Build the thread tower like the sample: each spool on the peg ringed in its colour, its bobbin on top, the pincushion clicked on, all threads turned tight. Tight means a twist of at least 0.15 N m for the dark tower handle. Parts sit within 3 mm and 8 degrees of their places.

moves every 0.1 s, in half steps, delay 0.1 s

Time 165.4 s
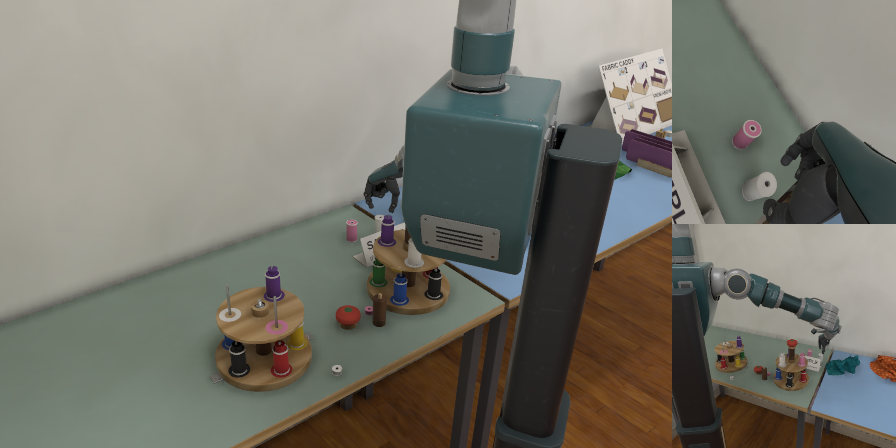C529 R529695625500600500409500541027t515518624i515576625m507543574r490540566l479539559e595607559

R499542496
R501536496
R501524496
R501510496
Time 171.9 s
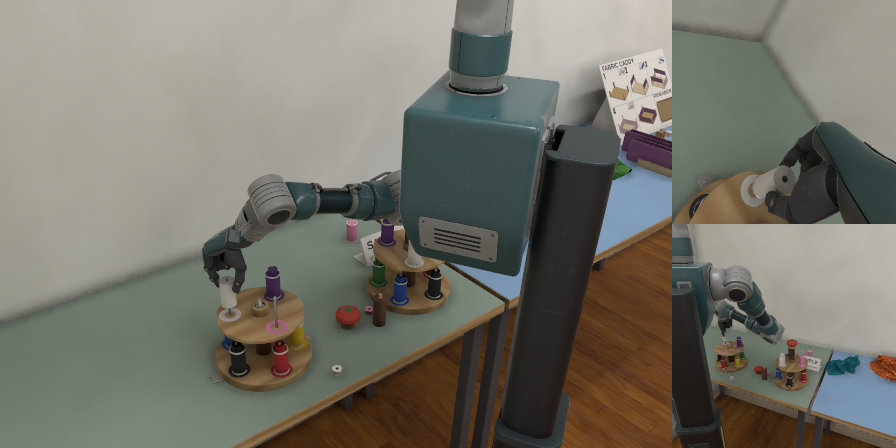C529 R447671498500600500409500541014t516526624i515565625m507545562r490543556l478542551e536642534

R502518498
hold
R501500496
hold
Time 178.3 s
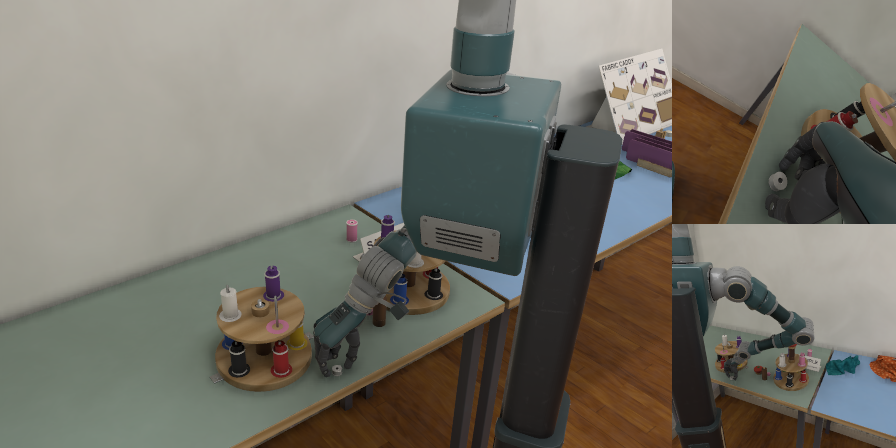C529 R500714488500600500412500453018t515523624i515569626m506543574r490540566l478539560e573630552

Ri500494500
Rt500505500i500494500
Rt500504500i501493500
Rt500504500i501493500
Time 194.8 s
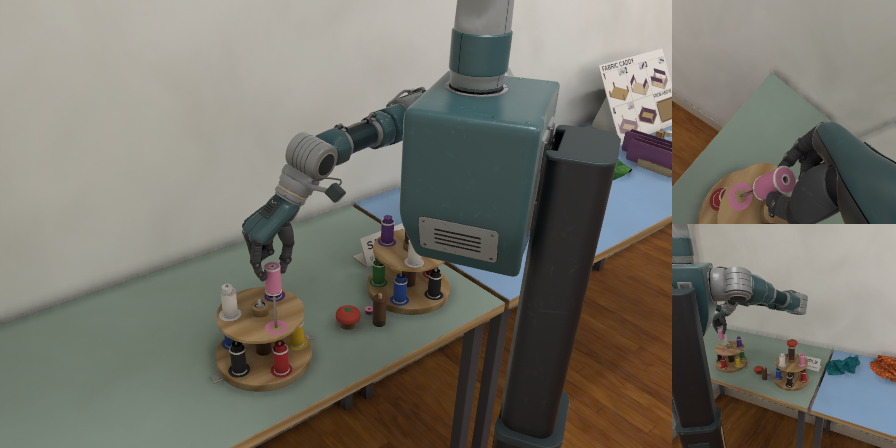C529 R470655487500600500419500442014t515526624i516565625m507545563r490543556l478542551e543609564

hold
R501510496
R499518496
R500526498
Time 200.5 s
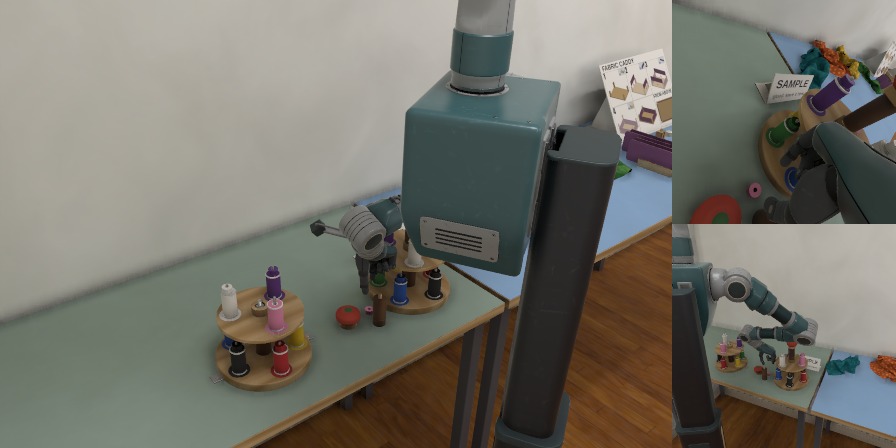C529 R518696537500600500534500594024t515520624i515574626m507544574r490540566l478539559e578629552

R502504498t500505500i500494500
R501510496
R501512496t500504500i500495499
R502510498t499500500i499499500
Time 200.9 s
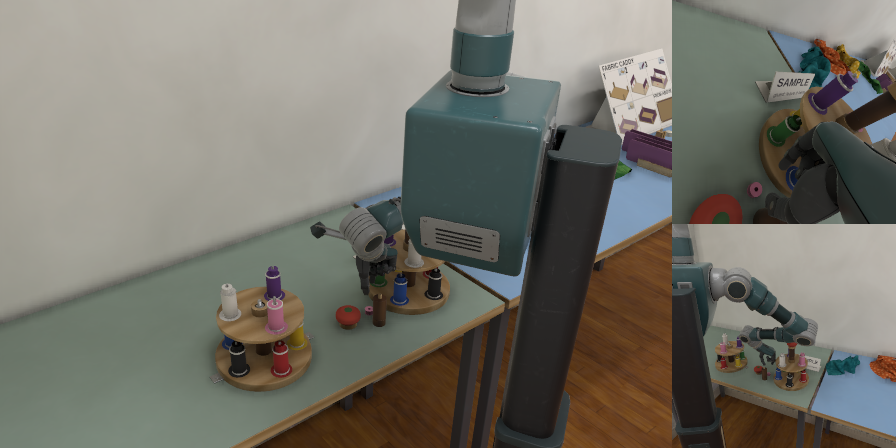C529 R518697537500600500534500594017t516524624i516569626m507544574r490540566l478539559e578629552

R502510498t499500500
R502510498
R502512498
R502512498
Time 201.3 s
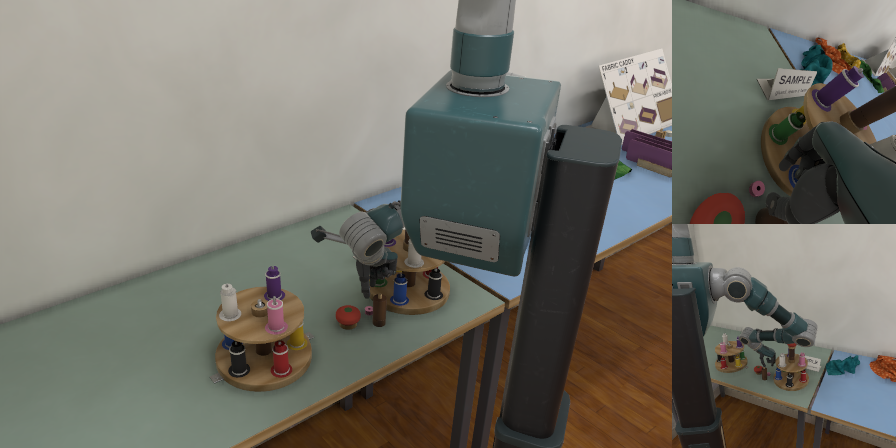C529 R518699537500600500534500594016t515525624i515568626m507544574r490540566l478539559e578630551

R499510496
R499510496
R500510498
R502512498
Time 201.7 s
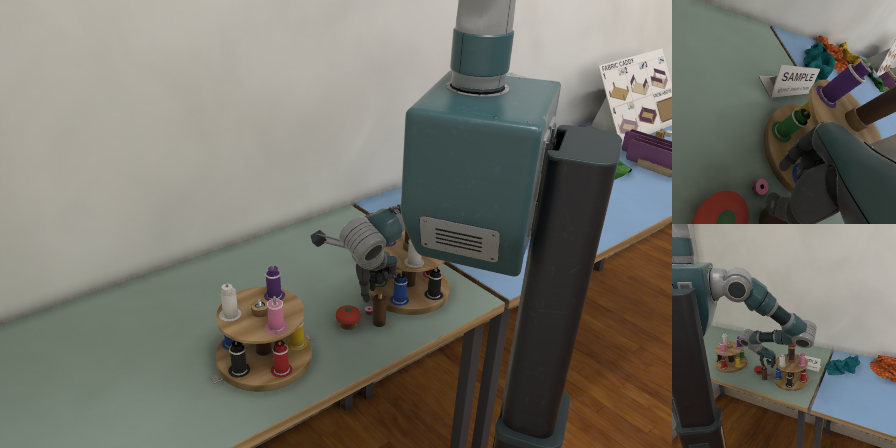C529 R518702537500600500534500594016t515525624i515568626m507544574r490540566l478539559e578631550

R502512498
R502512498
R502510498
R502510498
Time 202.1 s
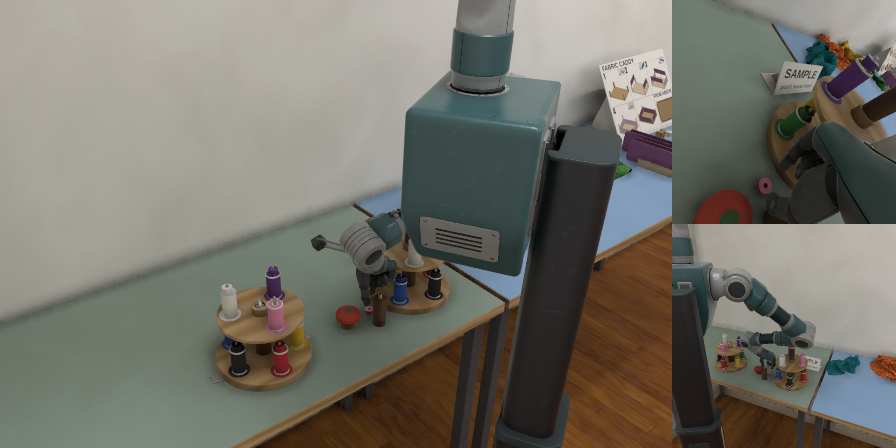C529 R518705537500600500534500594016t515525624i515568626m507544574r490540566l478539559e578632549

R502510498
R502512498
R499512496
R499510496
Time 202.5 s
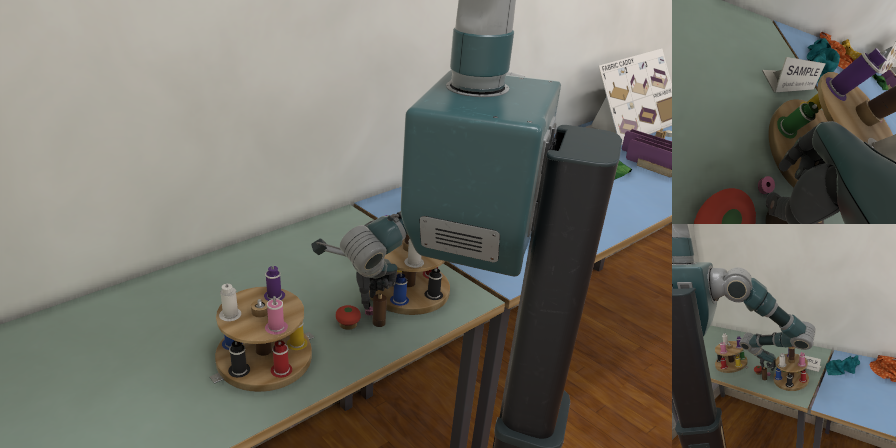C529 R518707537500600500534500594016t515525624i515568626m507544574r490540566l478539559e578632549

R500510498
R502510498
R502512498
R502512498
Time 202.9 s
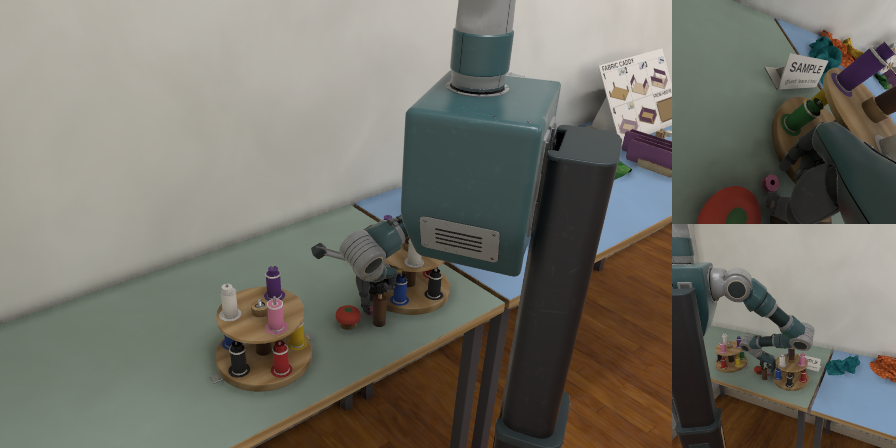C529 R518709537500600500534500594016t515525624i515568626m507544574r490540566l478539559e578633548

R500510498
R500510498
R500510498
R502512498
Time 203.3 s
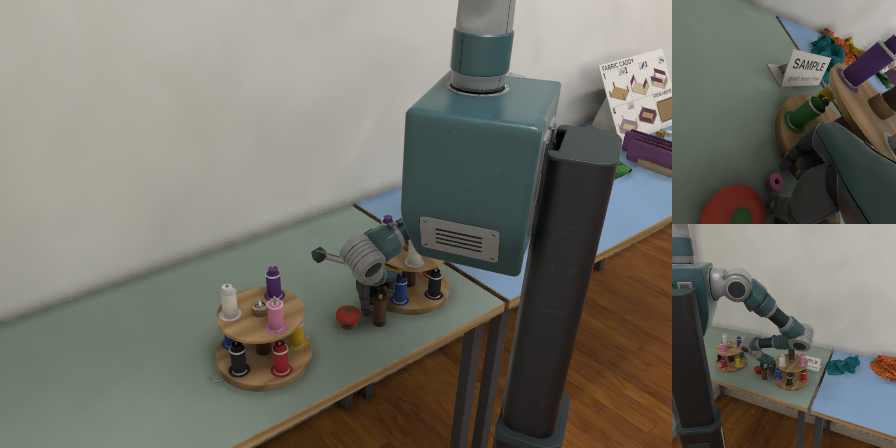C529 R518712537500600500534500594016t515525624i515568626m507544574r490540566l478539559e577634547

R502512498
Re496496503
R500502498
R500500498e504500499
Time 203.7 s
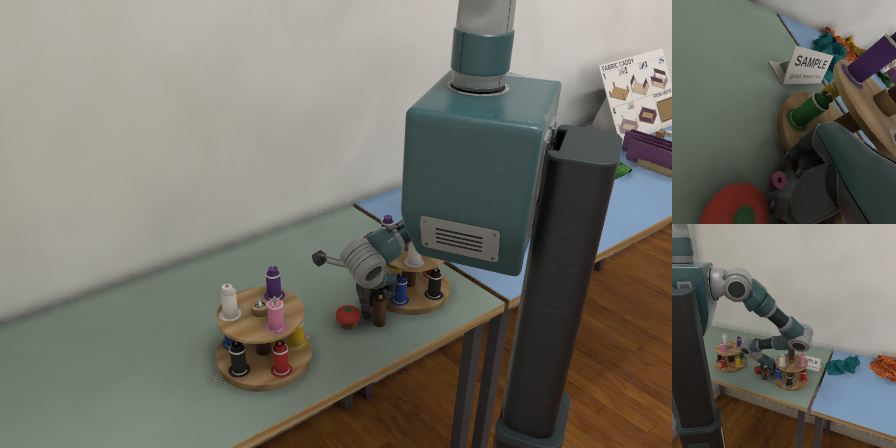C529 R518714537500600500534500594016t515525624i515568626m507544574r490540566l478539559e577635547

hold
Ri501500499
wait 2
Ri500501500
hold
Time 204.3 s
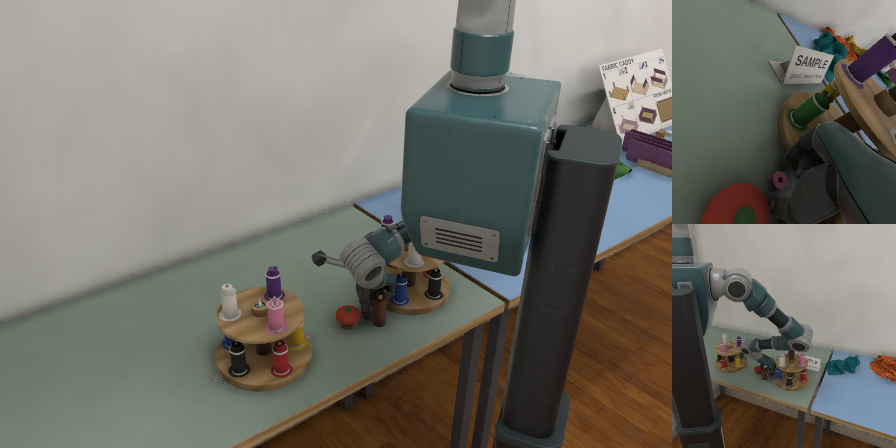C529 R518714537500600500534500594016t515525624i516568625m507544574r490540566l478539559e577635546

R502502498
R502506498
R502498498t501501500
Rt501506499i500496499m500500499r500500499l501500499
R500500498t501510498i501492498m500500497r500500497l501500497
Rt501512497i501490498
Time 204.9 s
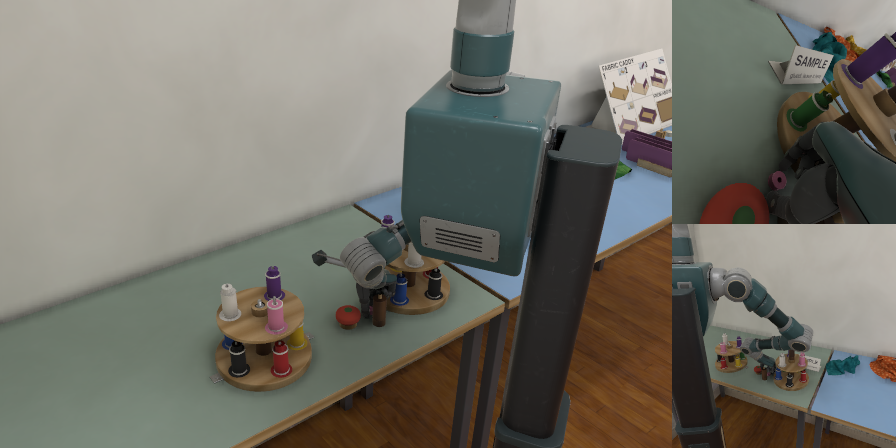C529 R518714537500600500534500594012t515528624i516567624m507544574r490540566l479539559e577635546

Ri501492499m500500497r500500497
Rm500500497r500500497l500500498
Rt500503499i500496499m500500497l501500498
Rt500504499i500495498m500500497r500500497l501501498
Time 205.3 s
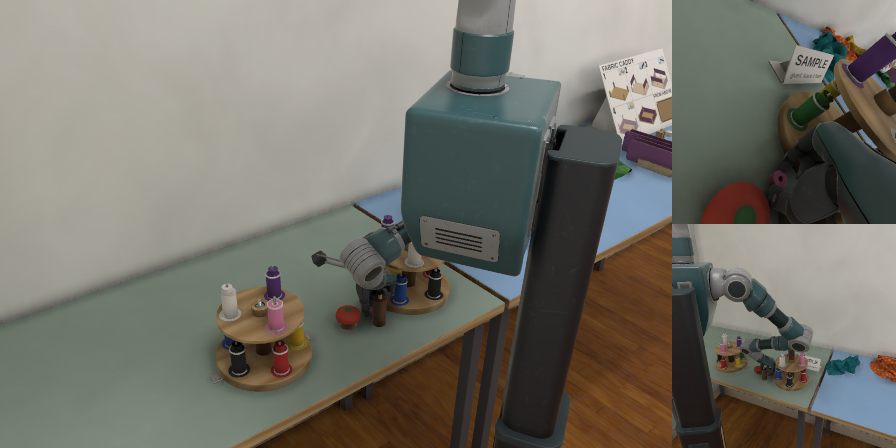C529 R518714537500600500534500594006t516533623i516563624m507544570r490540562l479540556e577635546

Rt500506499i500494498m500500497r500500497l500501498
R502492498t501507499i501493499m500500497l500500498
R502484498m500500497r500501497l500500498
R500472498t501508498i501492498m500500497l500501498
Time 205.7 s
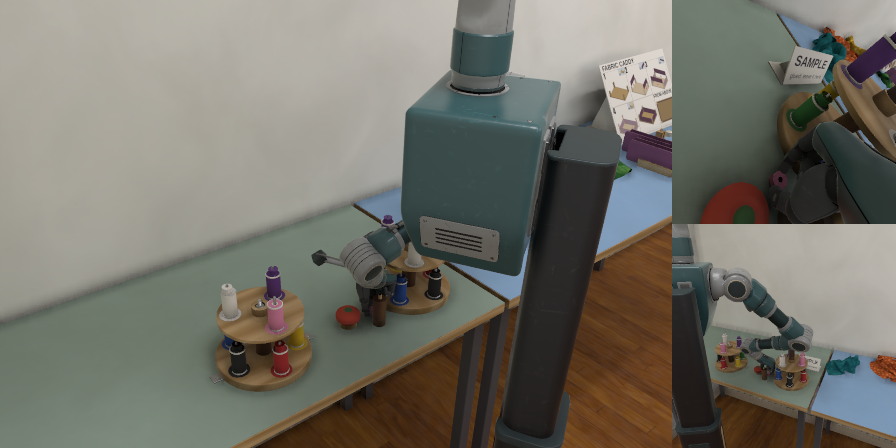C529 R518713537500600500534500594006t515533623i516562624m507544566r490540559l479540553e577635546

R500462498t501509498i501491498
R500450498m500501498r500501499l500501499
R502444498
R500442498t501510498i502490497r500502499
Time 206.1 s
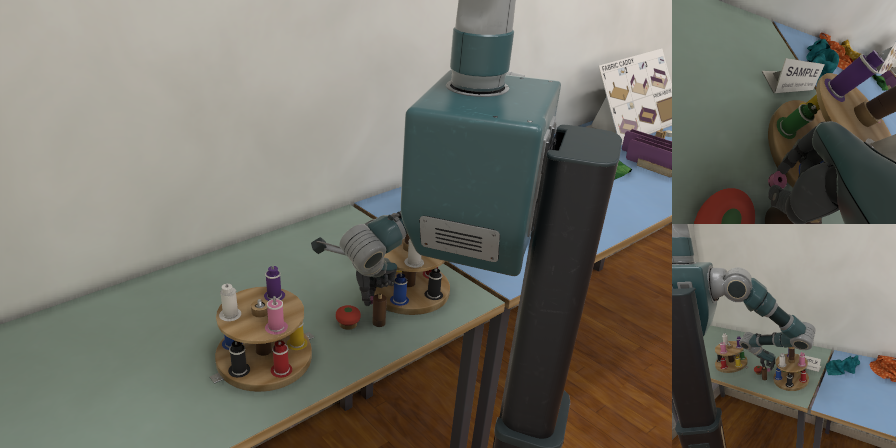C529 R518704537500600500534500594006t515533624i515562625m507544563r490541557l478541552e578633548

R494442499
R471446508500498500500e482484517
R444452518e464492515
R417458528500496500500e445502510
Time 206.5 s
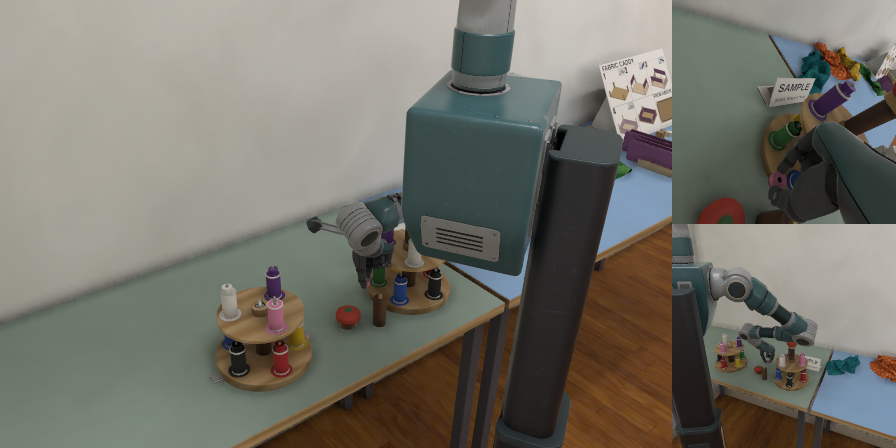C529 R514693538500600500533500594006t515533624i516562625m507545563r490543556l478542551e578629551

R401462531500494500500e434508504
R395460530500490500500e428506503
R394458524500488502500e425502501
R395456514502484502500e423498499
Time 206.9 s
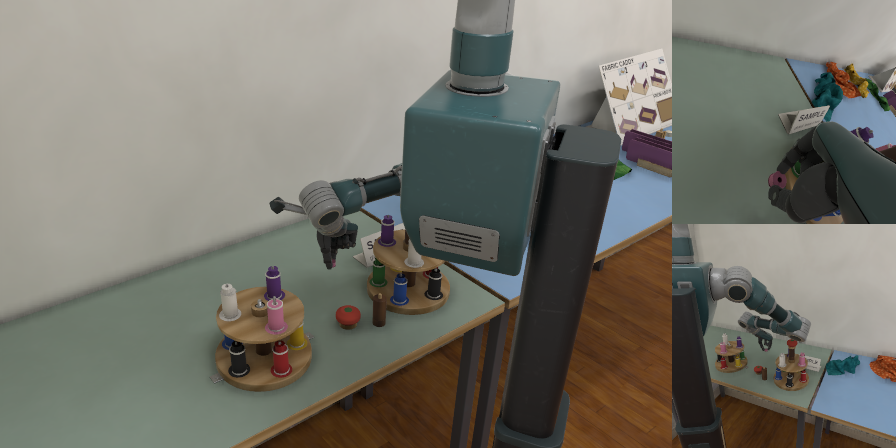C529 R494685545500600499528501596006t515533624i516562625m507545563r490543556l478542551e564631552

R396454505502482502500e420494496
R398450491500476500500e420492496
R401448476500470500500e424488493
R419450457500464502500e436488493
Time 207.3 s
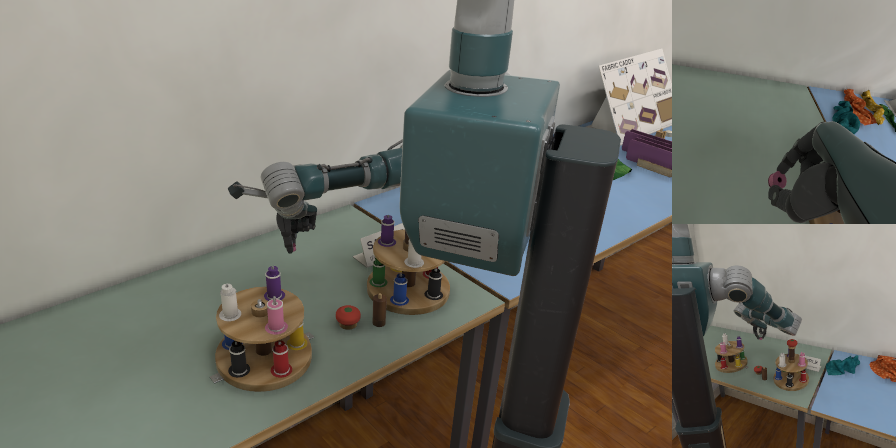C529 R472675545500600500513500599006t515533624i516562625m507545563r490543556l478542551e547630552

R439454442500462502500e450488493
R461460427500460502500
R476462419500460502500
R493466410500460500500
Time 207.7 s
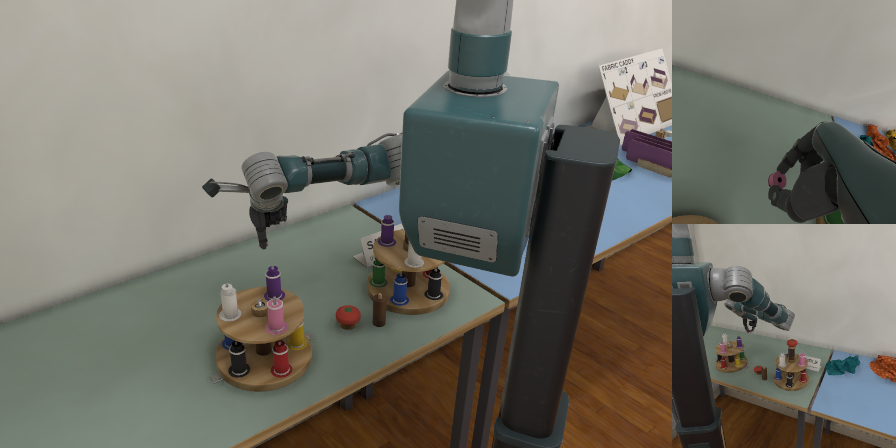C529 R460666533500600500486500599006t515533624i516562625m507545563r490543556l478542551e535628550

R504470406500462500500
R516476401500462500500e482500490
R523484397500460500500e477490497
R531490394498460500500e470480500
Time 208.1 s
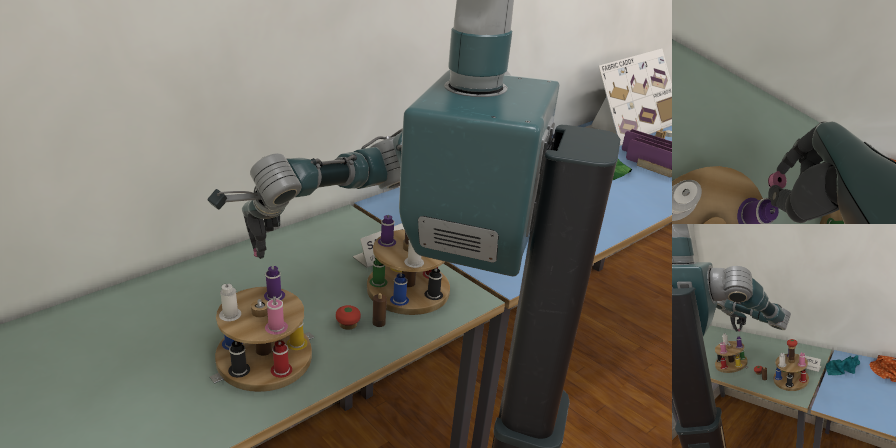C529 R461660514500600500459500591006t515533624i516562625m507545563r490543556l478542551e531628547

R537492391498462500500e462476500
R538496401500466500500e461476494
R534502414500470500500e464482489
R524516442498482498500e480496491
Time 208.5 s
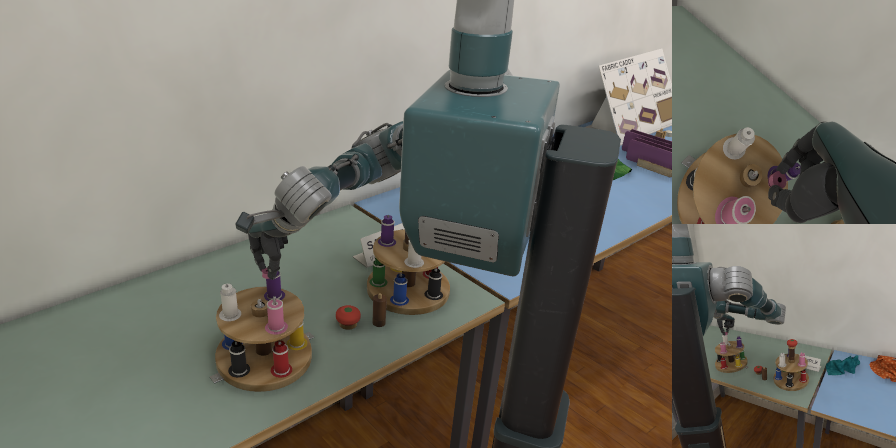C529 R468659493499600501436499577006t515533624i516562625m507545563r490543556l478542551e523624546

R512528470498490498500e497506494
R505524491
hold
hold
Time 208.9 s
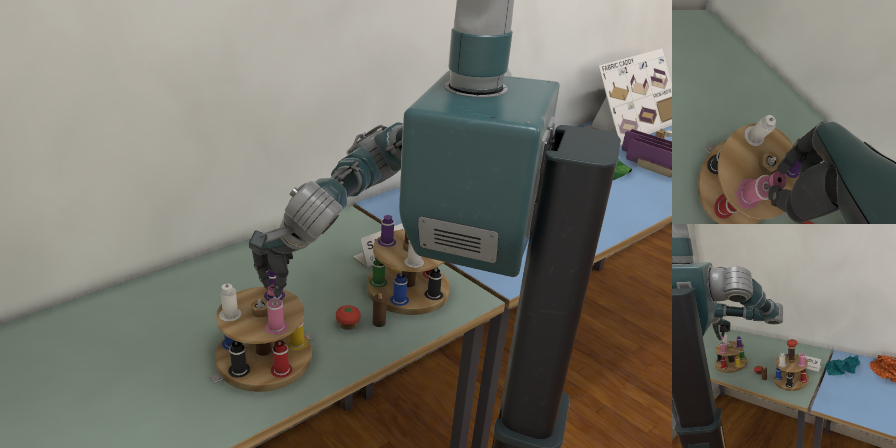C529 R470664488500600500431500572006t515533624i516562625m507545563r490543556l478542551e521624544

hold
hold
R502504498
R502508498
R504512499
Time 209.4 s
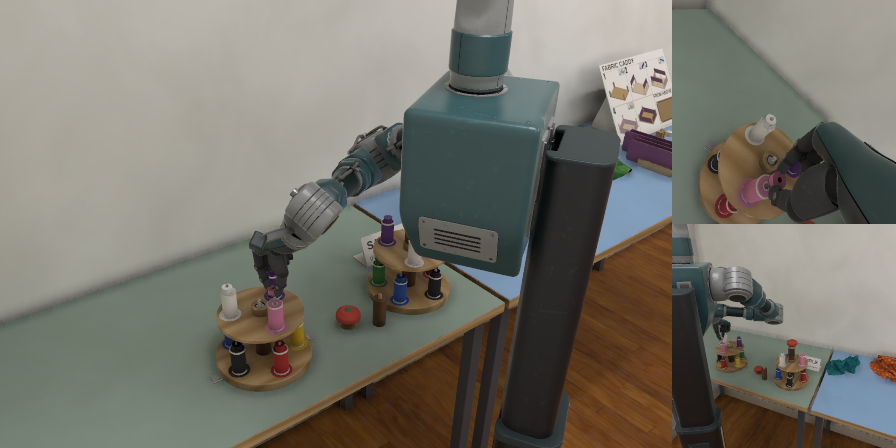C529 R470664488500600499431500572006t515533624i516562625m507545563r490543556l478542551e521624545

R504512497
R502512498t502510497i501490497r499501500
R499510496
R500510498
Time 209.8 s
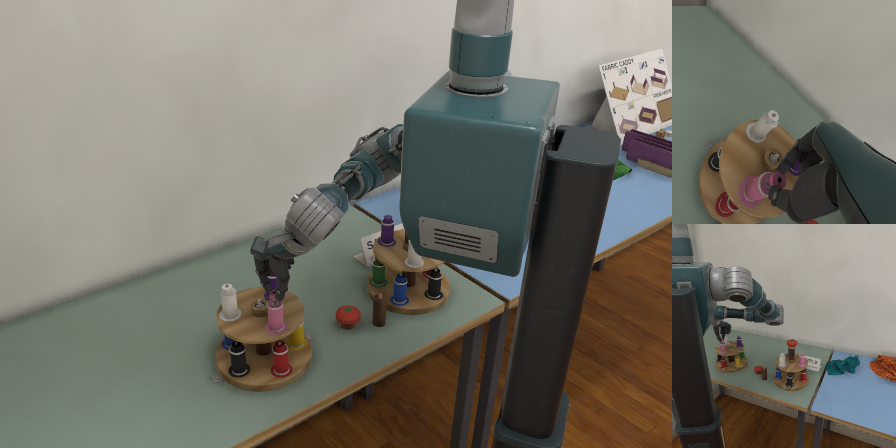C529 R470667488500600499431500573006t515533624i516562625m507545563r490543556l478542551e522625544

R502512498
R502512498
R502512498
R502510498
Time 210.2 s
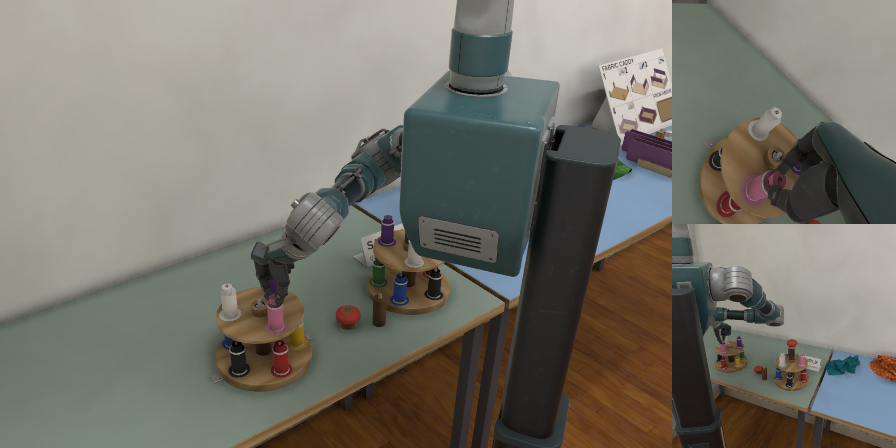C529 R470669488500600499431500573006t516533624i516562625m507545563r490543556l478542551e523626544

R502508498
hold
hold
R500502498
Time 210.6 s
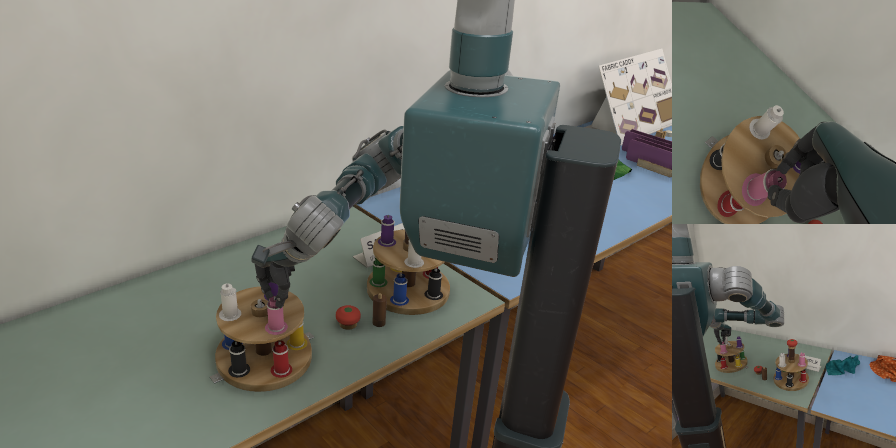C529 R471670488500600499431500573006t516533624i516562625m507545563r490543556l478542551e523627544

hold
Rt501506498i501495498
R502500498t500501500i500499500
Rt500499500i500501500
Rt500499500i500502500
Rt500498500i500503500
Rt500498500i500503500
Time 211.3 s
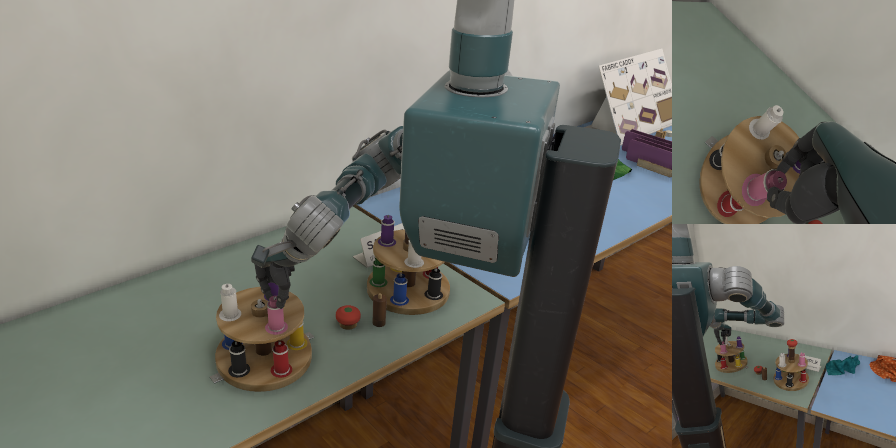C529 R471670488500600499431500573009t516530624i516563625m507545563r490543556l478542551e523627544

Rt500494500i500506500m500499504r500499502l500499502
Ri500504500m500498507r500498506l500499503
Ri499503501m500499508r500499504
R499496496t499498500m499500506r500498506l501499505
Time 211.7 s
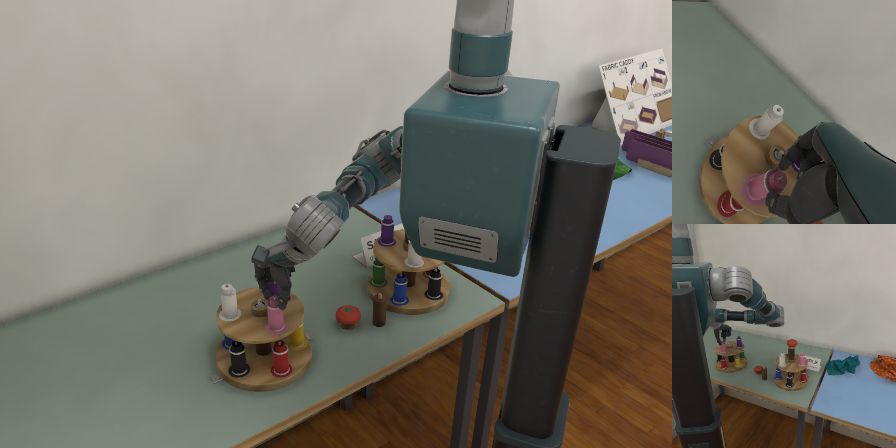C529 R471671488500600499431500573016t516525625i516569625m507543568r490542560l478541554e523627544

R499494496i499500500m499500505r500499505
R502492498m500500502r500498503l501499504
R502496498m500500502r500500502
Rr500500501
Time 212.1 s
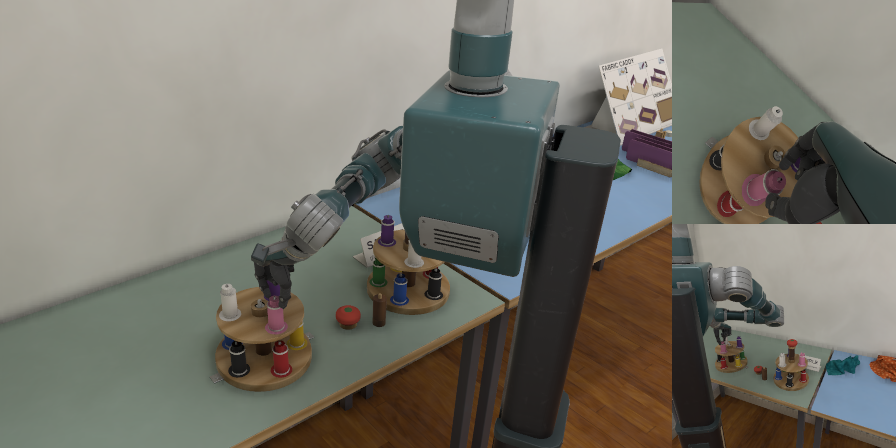C529 R471669488500600499431500573017t515524625i515569625m506543573r490540565l479539558e523626544

Rl500500501
hold
Ri500501501m500500501
Rt500493501i501510502m499501510
Rt500480502i501521502m498511532
Rt500470499i504529499m498540547
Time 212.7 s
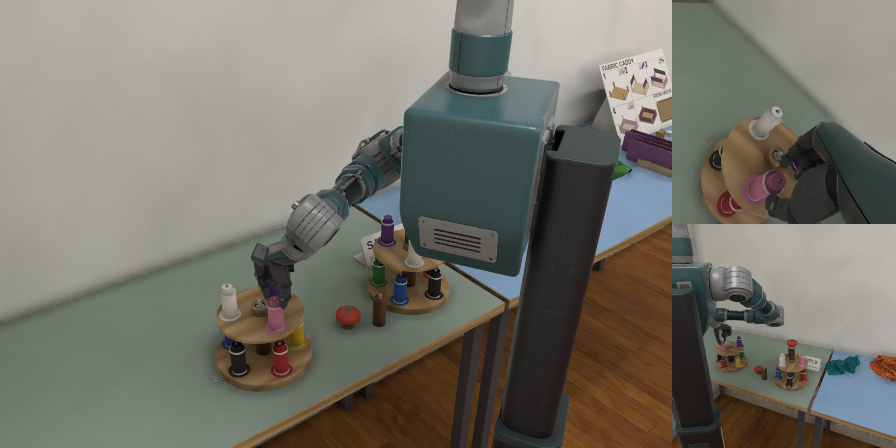C529 R470670488500600499431500573023t515521625i515575627m506543579r490540566l479539559e523626544

Rt500471497i507525497m500553540
Ri506516497m502551520
Ri505507498m502530504
Rm501514499
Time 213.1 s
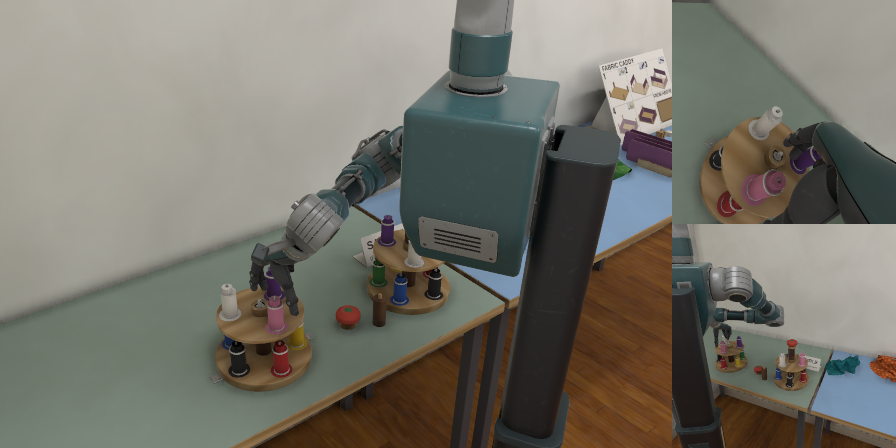C529 R470670488500600499431500573096t515490623i522605625m506598626r490540566l479539559e523626544

Rm500505499
hold
hold
R500484502t500506501i500496501m500497500
R500468512500498500500t500513501i500488501m500492500e500480516
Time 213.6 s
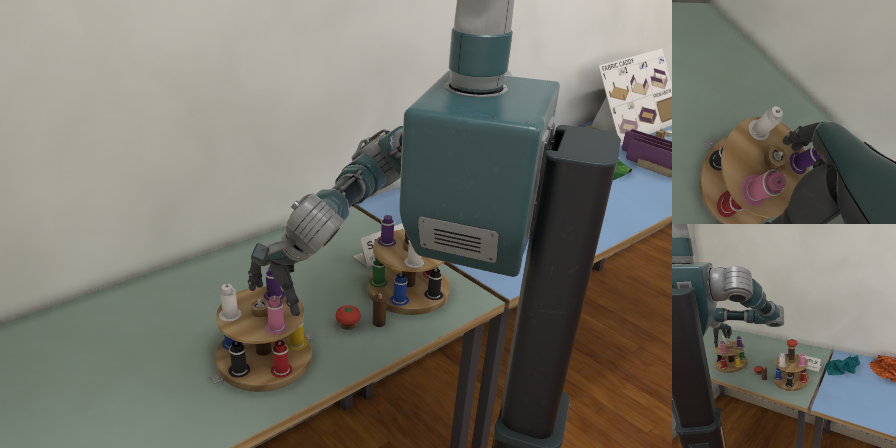C529 R470670488500600499431500573096t515488623i524605624m506606625r490540566l479539559e523626544

R500464538500494500500t500517501i500484501m500487500e518462542
R502470566500488500500t500514500i500487500m500487500e546450562
R505476590500484500500t500514500i500488500m500487500e574440576
R511482601500480500500t500513500i500487500m500488500e594432577
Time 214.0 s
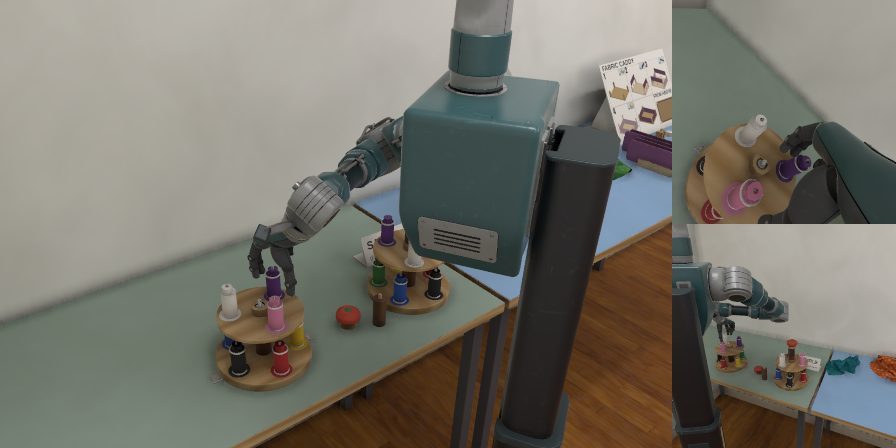C529 R470663496500600499428501569073t515504624i524590625m506594625r490540566l479539559e527620552

R521498602500478500500t500507500i500488500m500488500e612434570
R530516597500476502500t500504500i500495500m500489500e622436557
R545532586500474502500t500503500i500497500m500495500
R558540576500472500500t500499500i500499500m500501500
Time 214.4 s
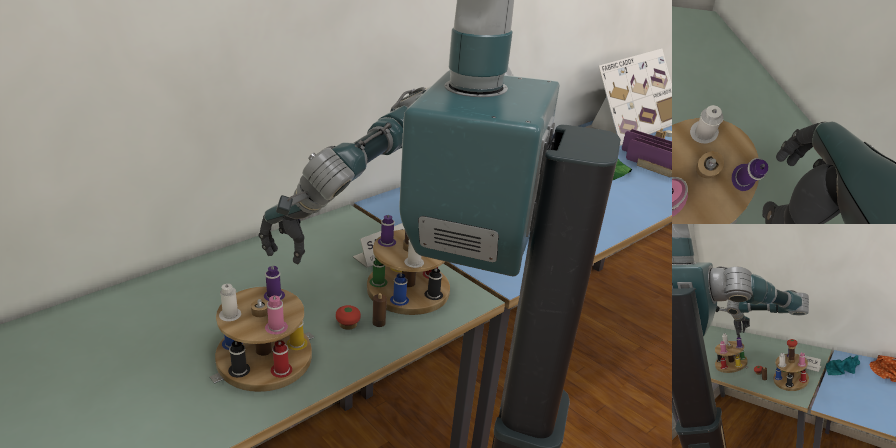C529 R474663517500600499418500557048t515515624i524577625m506579625r490540566l479539559e549607566

R576546560500472500500t501504500i500496500m500499500r500500499l500500499
R585546544500474500500t500501500i500499500r500500501l501500500
R595544524500474502500t500503500i500499500m500498500r501500500
R600540509500476502500t500500501i500502500m500499500r500500501l500500501
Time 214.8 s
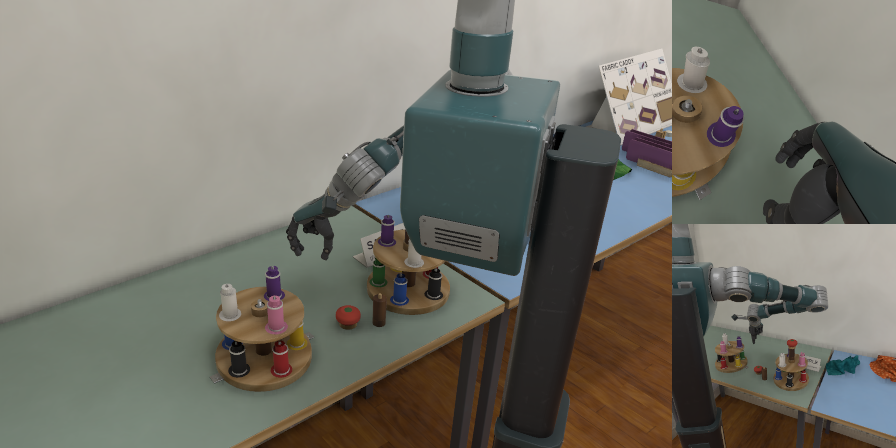C529 R489672531500600500408500540043t515518624i524574625m506577625r490540565l479539559e573596569

R602540495500478500500i500501500
R601538485500478500500
R596538478500480500500
R588536477498484498500t500500499
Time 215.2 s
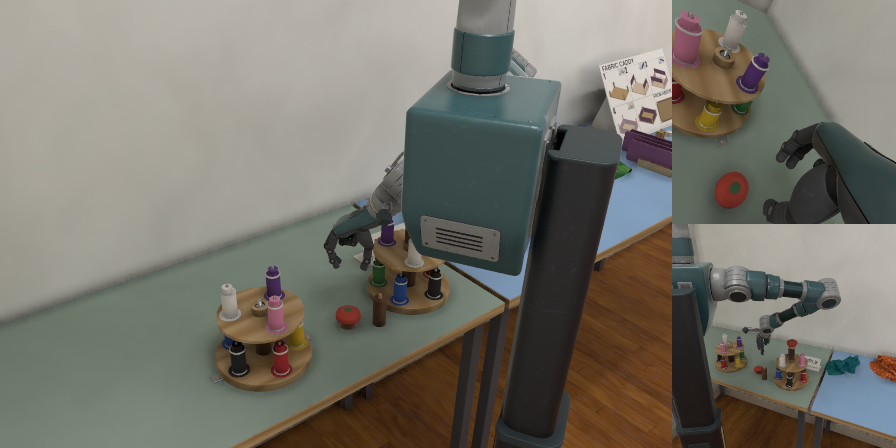C529 R509680531499600500403499524043t515518625i524576625m506576625r490540566l478539560e588586567

R560534481498490498500
R530532487500496500500
R511522492
hold
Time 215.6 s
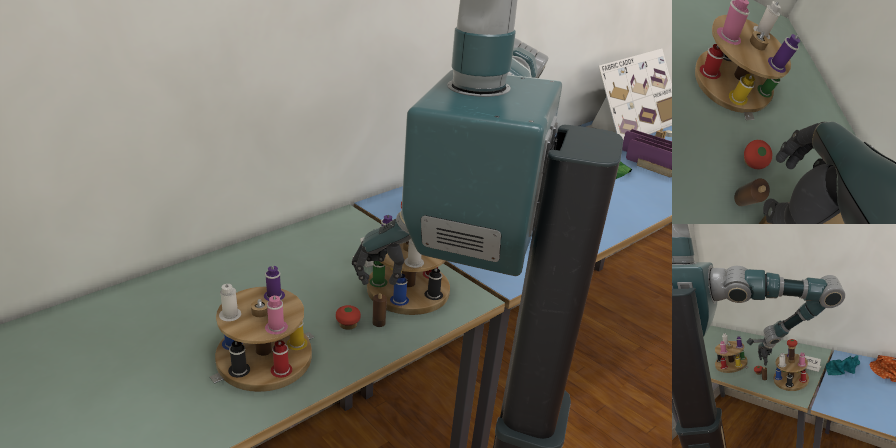C529 R523688528500600499401500516043t515518624i524576625m506576625r490540566l478539560e592584566

hold
hold
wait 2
R498500500
hold
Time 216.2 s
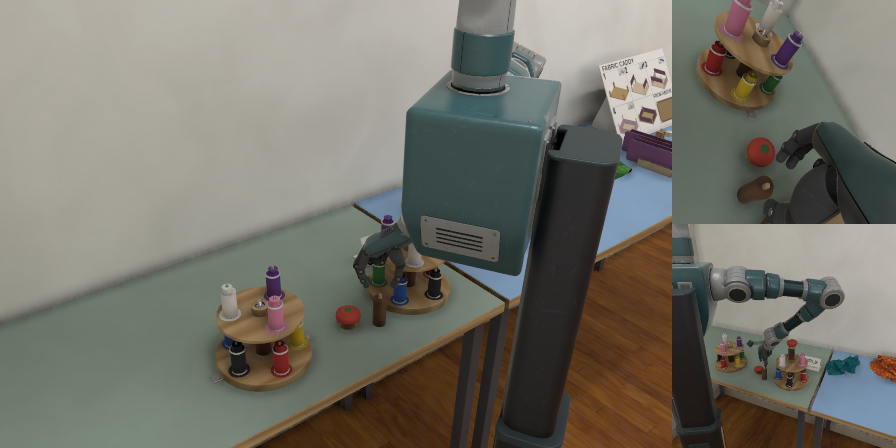C529 R523689528500600499401500516043t515518624i524576625m506576625r490540566l478539560e591585566

hold
hold
R499514496
R499532496
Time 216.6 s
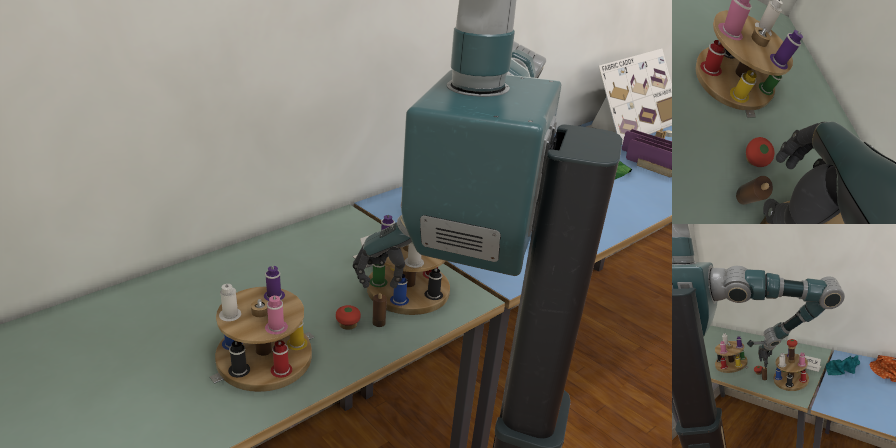C529 R523689528500600500401500516043t515518624i524576625m506576625r490540566l478539560e591585566

R502546498
R500550498
R500542498
R502528498
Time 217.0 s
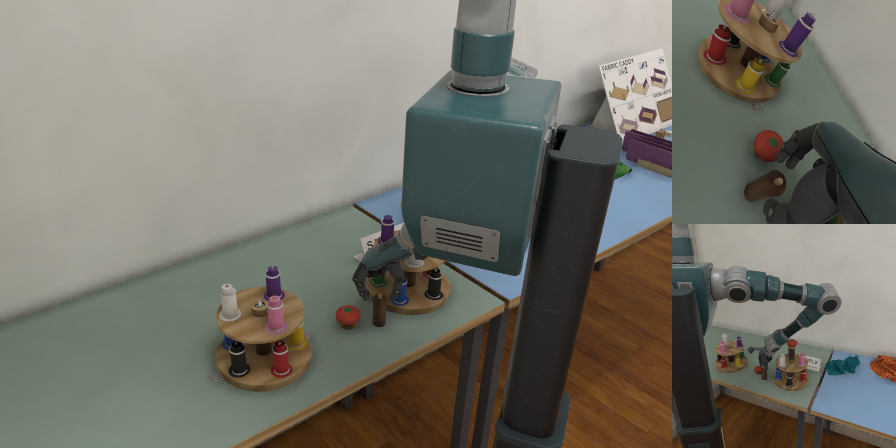C529 R523699528500600499401500516043t515518624i524576625m506576625r490540566l478539560e588592566

R502514498
hold
Re494496503
R500498498
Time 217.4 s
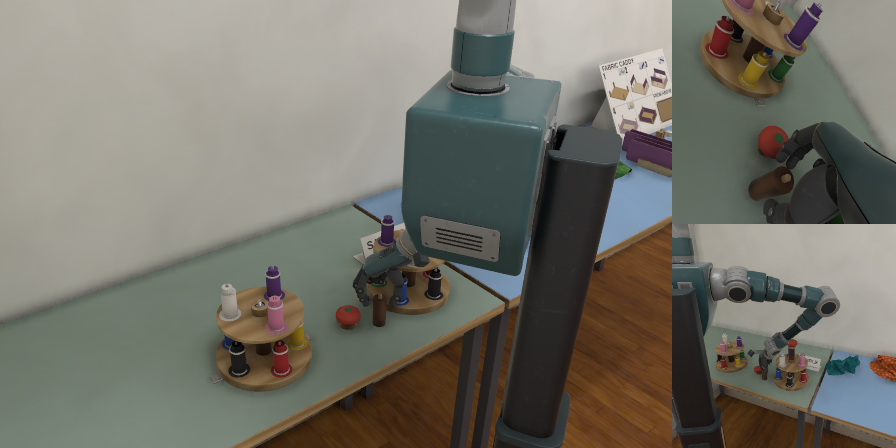C529 R523702528500600500401500516043t515518624i524576625m506576625r490540566l478539560e587595566

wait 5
R502500498
hold
hold
hold
Rt500505500i500495500m500496500
hold
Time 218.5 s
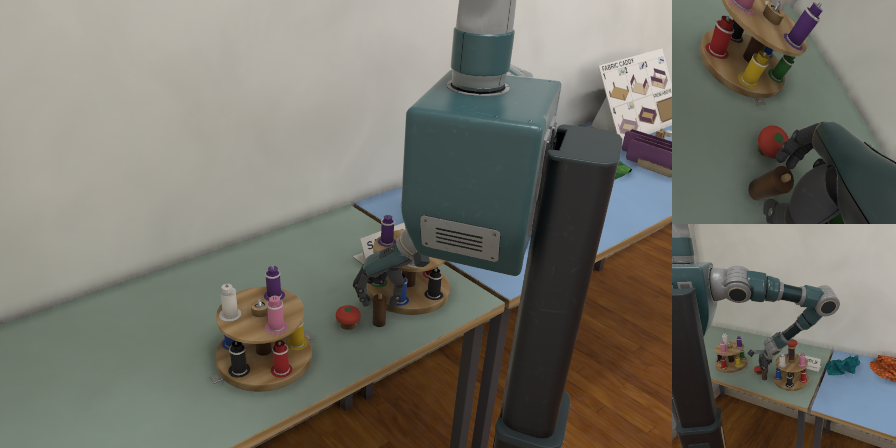C529 R523702528500600500401500516043t515518624i524576625m506576625r490540566l478539560e586594567

Ri500495500m500496500
Rt500503500i500495500m500496500
Rt500503500i500495500m500496500
Rt500503500i500495500m500496500
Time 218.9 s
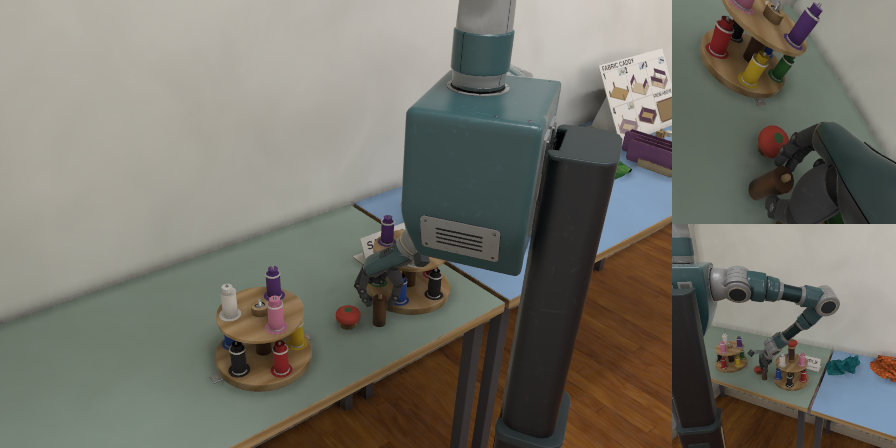C529 R523702528500600500401500516032t515523624i524569625m506571625r490540566l478539560e586594567

Rt500503500i500495500m500496500
Rt500504500i500495500m500496500
Rt500499500i500501500m500496500
Ri500501499m500496500
